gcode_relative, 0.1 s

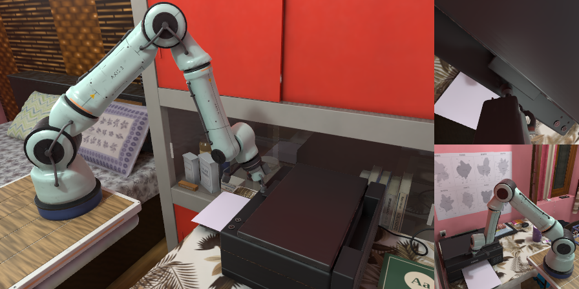R 654 -483 154, 11 -42 -90, -57 -77 29, 40. Camera -133 -851 718, 75 52 -41, 55 -83 -5

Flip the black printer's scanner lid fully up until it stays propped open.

G91 G1 X0.0 Y-1.2 Z2.1
